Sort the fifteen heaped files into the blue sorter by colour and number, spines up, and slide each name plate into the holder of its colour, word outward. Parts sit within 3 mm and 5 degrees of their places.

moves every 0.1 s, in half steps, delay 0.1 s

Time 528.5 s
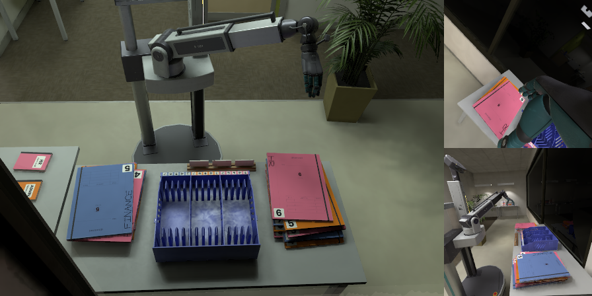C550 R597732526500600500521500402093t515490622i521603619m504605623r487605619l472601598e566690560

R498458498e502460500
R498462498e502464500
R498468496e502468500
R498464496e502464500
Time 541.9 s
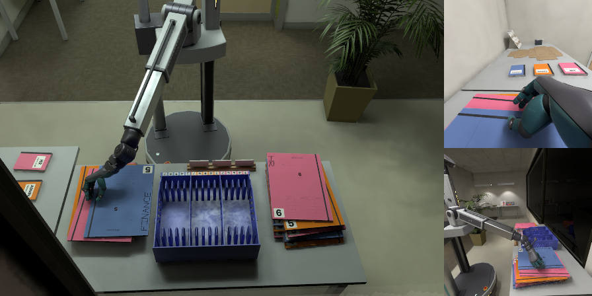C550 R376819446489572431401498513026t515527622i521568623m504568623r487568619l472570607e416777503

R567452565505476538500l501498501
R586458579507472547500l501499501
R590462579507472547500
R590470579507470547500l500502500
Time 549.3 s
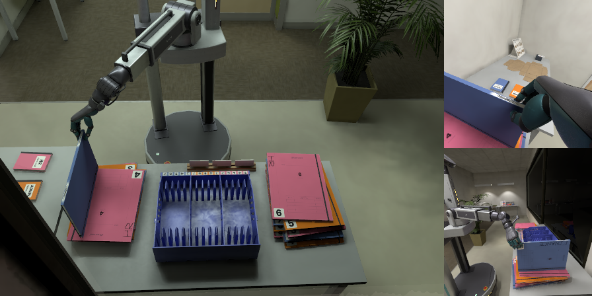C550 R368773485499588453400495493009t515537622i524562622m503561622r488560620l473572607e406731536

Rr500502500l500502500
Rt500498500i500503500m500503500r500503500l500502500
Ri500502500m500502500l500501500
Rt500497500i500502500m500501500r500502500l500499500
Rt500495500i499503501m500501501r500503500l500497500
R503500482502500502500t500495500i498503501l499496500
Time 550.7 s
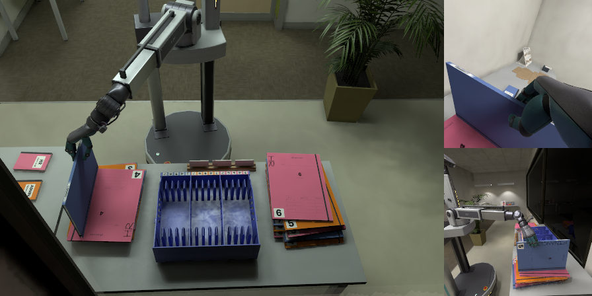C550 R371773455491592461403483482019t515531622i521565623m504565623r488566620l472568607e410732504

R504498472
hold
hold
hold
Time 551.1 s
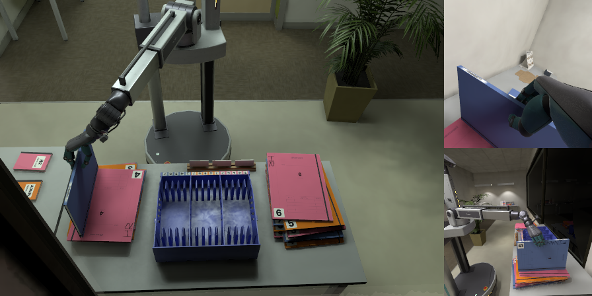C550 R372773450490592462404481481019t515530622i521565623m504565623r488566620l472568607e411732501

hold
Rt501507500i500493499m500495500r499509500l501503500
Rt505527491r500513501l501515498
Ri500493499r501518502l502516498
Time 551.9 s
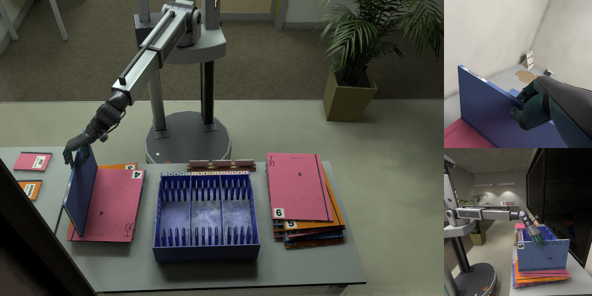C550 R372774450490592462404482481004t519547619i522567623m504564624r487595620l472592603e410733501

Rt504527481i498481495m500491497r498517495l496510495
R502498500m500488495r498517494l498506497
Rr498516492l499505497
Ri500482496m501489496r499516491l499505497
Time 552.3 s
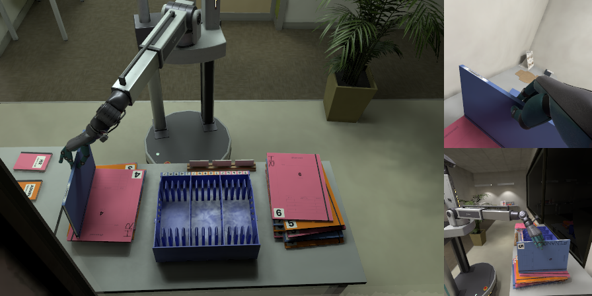C550 R372774450490592462404482481003t518546619i521566623m503563624r485616614l468601599e411733501

hold
hold
hold
R500496500
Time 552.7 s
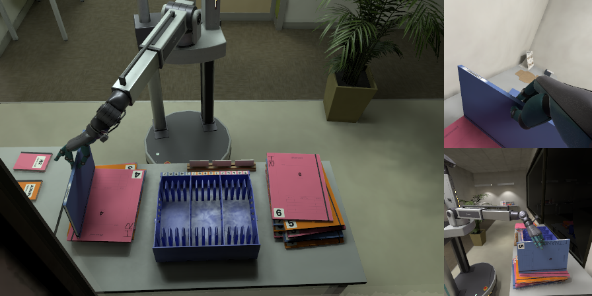C550 R372774450490592462404482481003t519546619i522566623m504563624r484627607l467605596e411733501

hold
hold
R502496500
hold
hold
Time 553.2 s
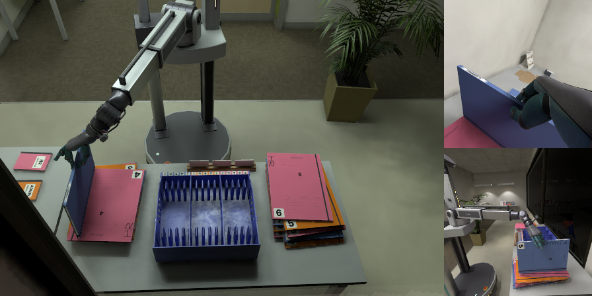C550 R372773450490592462404482481003t519545619i522565623m504562624r484627607l467605596e411732501

R510472499
R526448496
R565444489500500502500
R602454484
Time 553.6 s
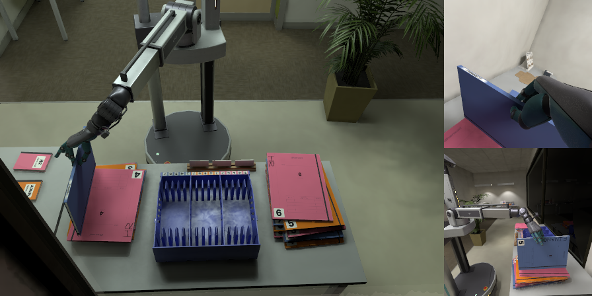C550 R378765449490592462404481481003t519545619i522565623m504562624r484627607l467605596e416726500

R622460479
R624462477500502500500
R624464477
R626468479500502502500
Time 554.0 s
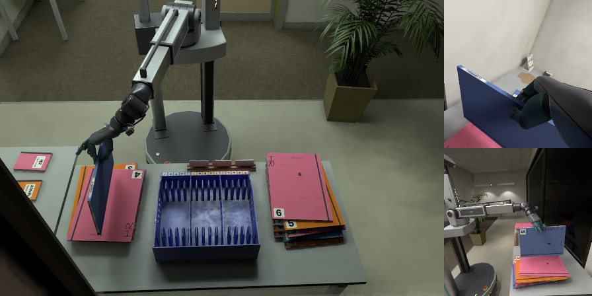C550 R404758444489592462403481482003t519545619i522565623m504562624r484627607l467605596e438719496

R626472479
R626476477
R626484477500502500500
R626492477
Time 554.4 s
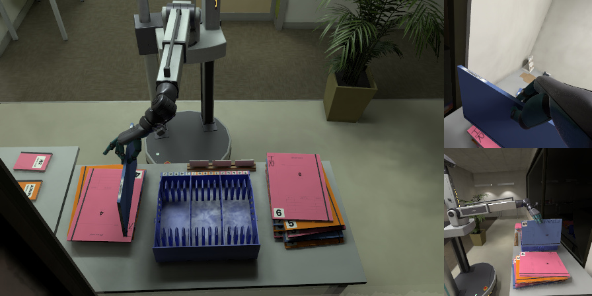C550 R430753440487592462403480484003t519545619i522565623m504562624r484627607l467605596e462716491

R626496477
R622498477500500500500
R606498482
R581498486500502500500
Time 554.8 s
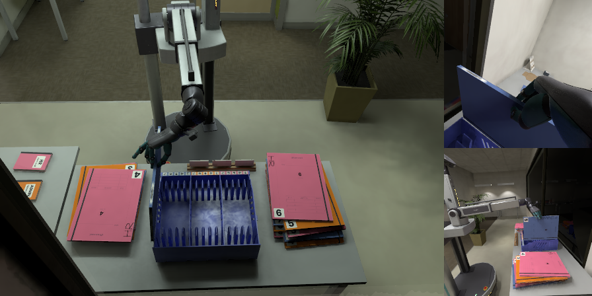C550 R455753435486592462403479485003t519545619i522565623m504562624r484627607l467605596e484715486

R545498493
R514498497
hold
hold
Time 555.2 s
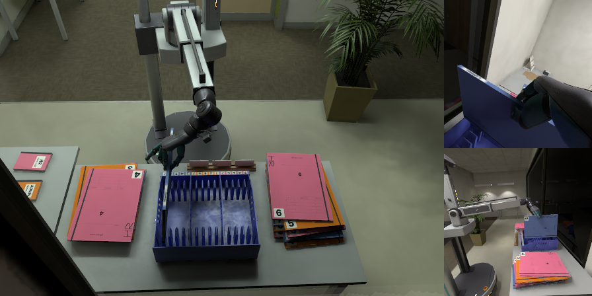C550 R461753434486592462403479485003t519545619i522565623m504562624r484627607l467605596e489715485

hold
hold
hold
hold
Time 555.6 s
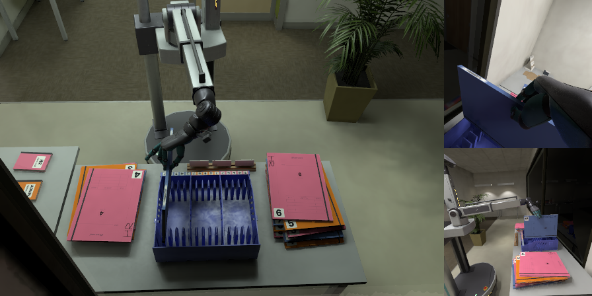C550 R461753434486592462403479485003t519545619i522565623m504562624r484627607l467605596e489715485

R498498500
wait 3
R498498504500498496500
R495496508499496490500
R495496510499496488500
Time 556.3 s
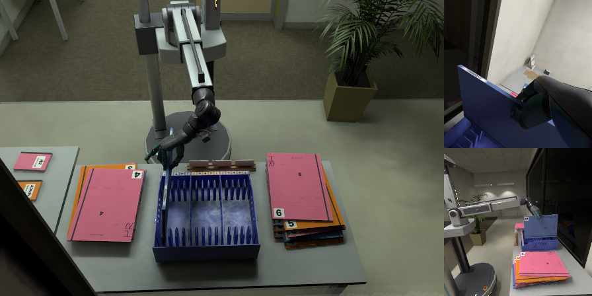C550 R460753435490592462403483484003t519545619i522565623m504562624r484627607l467605596e487714486

R497496510501498488500
R498496506501498492500
hold
hold
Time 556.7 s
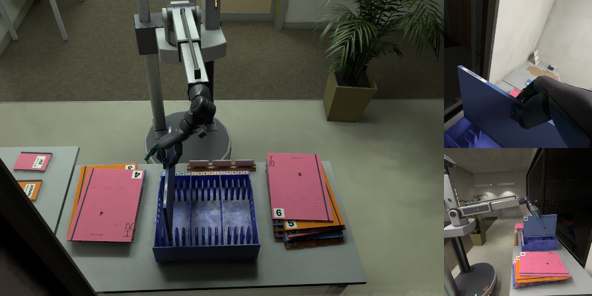C550 R460753436496592462402488482003t519545619i522565623m504562624r484627607l467605596e484713488

R500502500
R498520502
R498542504
R498550498
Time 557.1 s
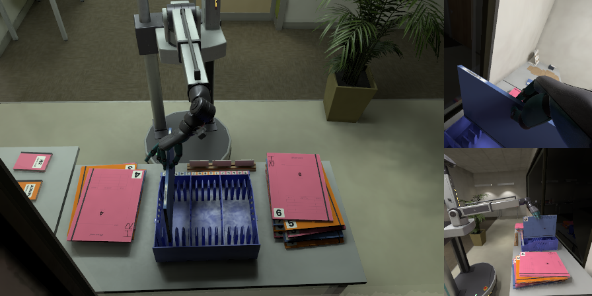C550 R460757436496592462402488483003t519545619i522565623m504562624r484627607l467605596e484717488

R501548490
R501544484
R499544484
R499550490
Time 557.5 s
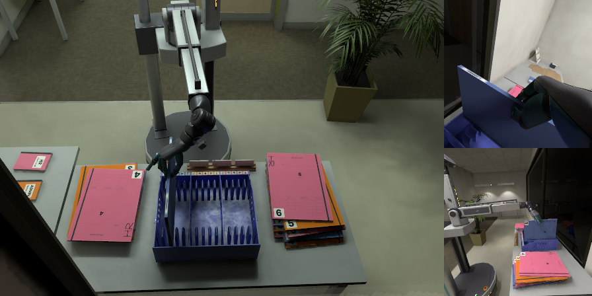C550 R460767433496592462402488483003t519545619i522565623m504562624r484627607l467605596e485726485

R498560498
R500568504
R499574508
R499566508
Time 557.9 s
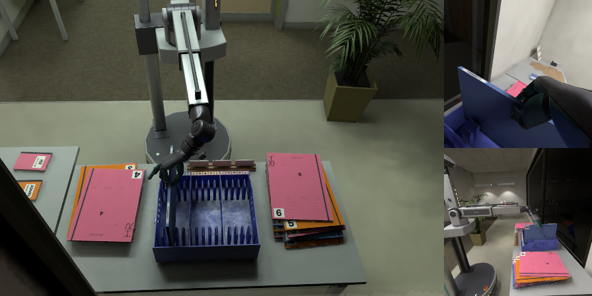C550 R461782434496592462402488483003t519545619i522565623m504562624r484627607l467605596e485738485

R498552504
R498530502
hold
hold
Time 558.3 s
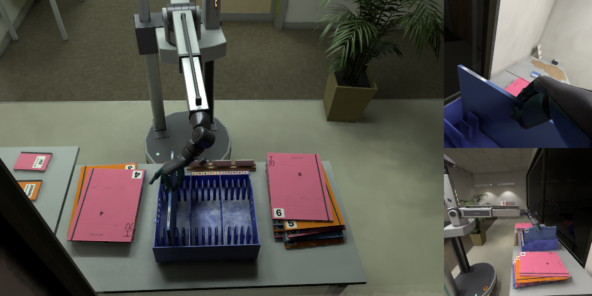C550 R460788435496592461402488482003t520546618i523565623m504562624r484627607l467605596e485744486

hold
R498502502
R498494504
R498494506
R500494506
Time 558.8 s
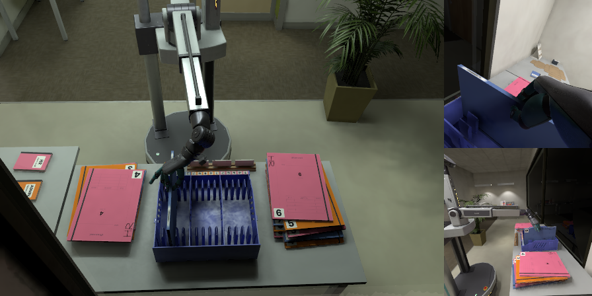C550 R460787435496592462402488482003t520546619i522565623m504562624r484627607l467605596e484743487

R500498506
R500502502
hold
R498502500
hold
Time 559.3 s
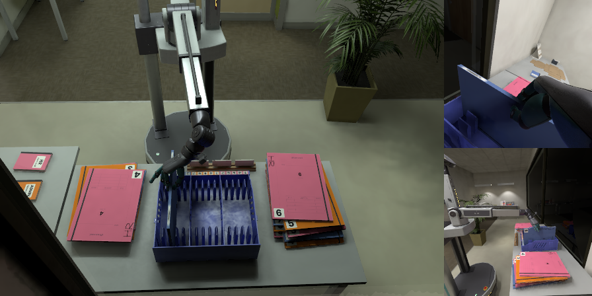C550 R460787436496592462402488482003t520546619i522565623m504562624r484627607l467605596e484743488

hold
R498496500
R498492500
R498492498
R500496496
R500500496
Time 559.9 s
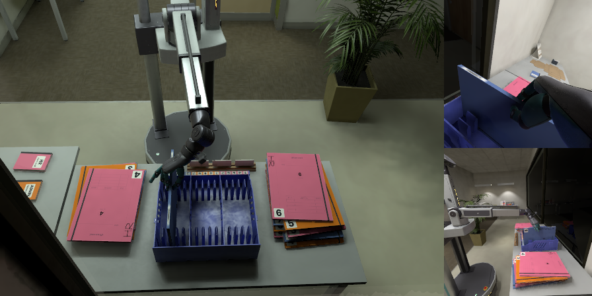C550 R460787436496592462402489482003t520546619i522565623m504562624r484627607l467605596e484742487

R500504498
hold
hold
R498500500t500511496i500499500m500505500r498512489l498505496
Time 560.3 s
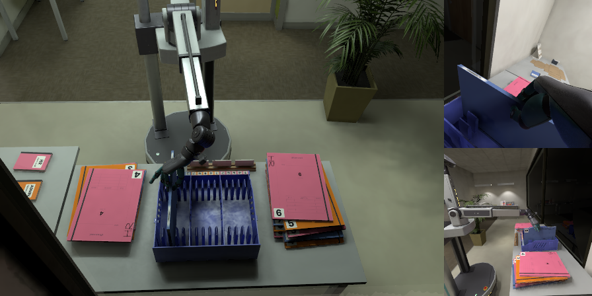C550 R461787436496592462402488483003t520546619i522565623m504562624r484627607l467605596e485743487

Rt498503499i500503500m500508500
Rt498505497i500503500m500509499r499511489
Rt497506495m500506500r499506493l499504496
Ri500497499m500499500r500503496l499504496
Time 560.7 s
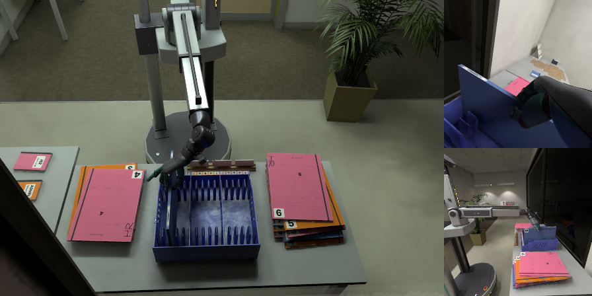C550 R460787436496592462402488483009t519546618i522570624m504570624r483639595l465610593e485743487

Rt497505496i500493499m500496501l499504496
hold
hold
hold
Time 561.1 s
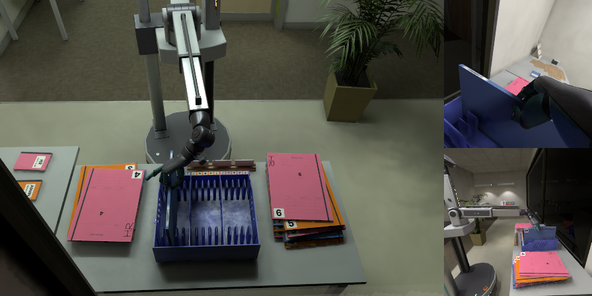C550 R460787435496592462402488483007t517547617i523569623m504567624r483641593l464614589e485743487

R498464500t498467505i498496499m500495498r505462526l507486510
R494428502t498479504i498488498m501491497r505455527l508483512
R486410503498502500500t501498498i498481495m501487495r504457521l507482511
R472420502t503526488i499478492m501487494r501475505l503488507
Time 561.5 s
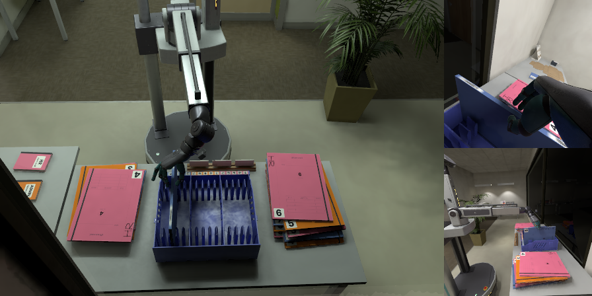C550 R459775436496592461402488483016t516528620i521558622m504559622r487600619l471599600e483733487

R433470505494506498500t499482501i500506501m500502501r500497501l500502499
R395524508488510495500t498476505i501511503r500499500l500503499
R373552509486510495500t499478506r500498500l500501499
R371556508486510497500t500498501i500503501r500492500l500495502
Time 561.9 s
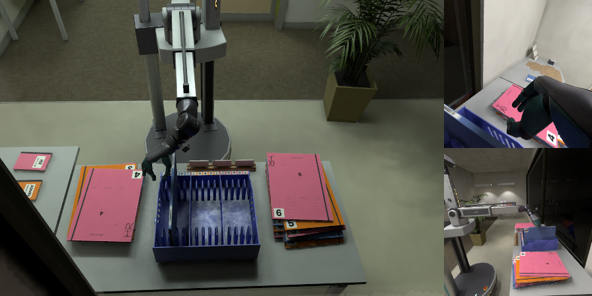C550 R440776437496590456401490489029t515517622i521560622m504560622r487593620l472598600e468734490

R373554511486510497500t500507500i500501501r500490500l500493503
R373556510486510497500t500510500r500489500l500497502
R373554510486512497500t500511500r500489500l500497502
R373556510486512497500t500511500r500489500l500495502
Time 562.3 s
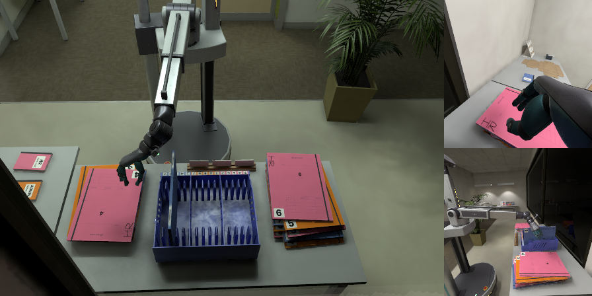C550 R414787439495585447400492497020t515526622i521562623m504561623r487580620l472592603e445745494

R375556511486510495500t501510497i499494499m500497499r500489500l500492503
R375554509486510495500t502523490i499485496m500493497r500489500l501491503
R373556508486512497500t500499500i500501500m500501500r500499500l501500500
R373556508486512497500t499496503r500499500l501500500
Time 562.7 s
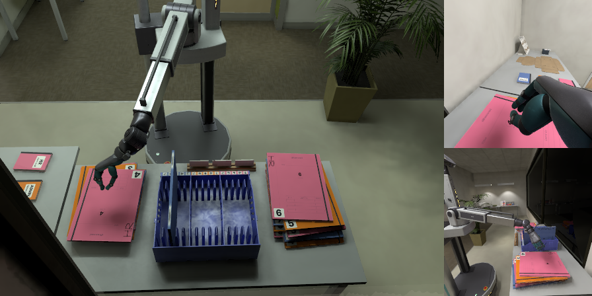C550 R387798441493579440400496506000t516542617i521553621m504557621r487569620l472584606e424757496

R373556510486510497500r500493500l500485502
R377554511486510497500
R395546508488510497500
R417538506490508497500l500490500
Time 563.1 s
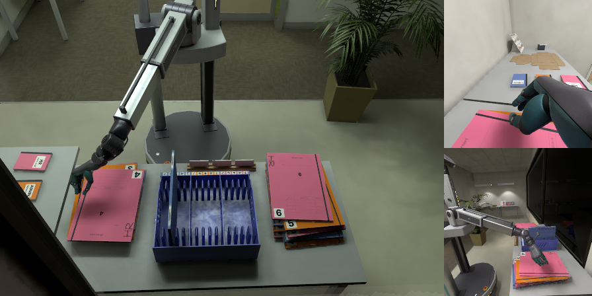C550 R362809443491574433401499513013t515534622i521561623m504561622r487562620l472570608e403768498

R454520503
R484508501
hold
hold
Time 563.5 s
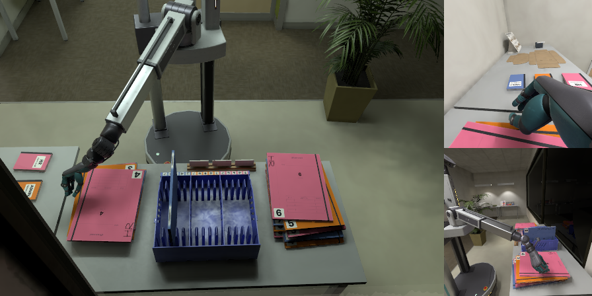C550 R356812444490572431401500514013t515534622i521561623m504561622r487562620l472563608e398771499

hold
hold
R502500498
hold
R502500498
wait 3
R502522498t500496500i500504501m500504501r500504500l501504500
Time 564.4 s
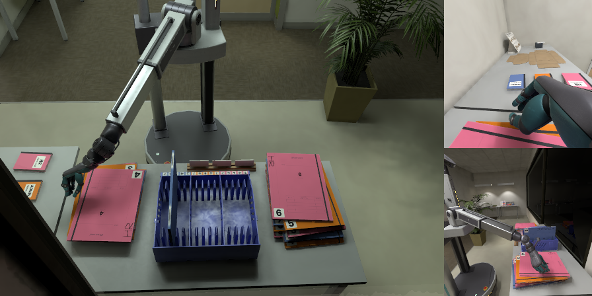C550 R356812444490572431401500514013t515534622i521561623m504561622r487562620l472563608e398771499

R502546498t500493500i500507501m500507501r500507500l501507500
R500560496t500494500i500506500m500506500
R504556496l500504500
R524542498
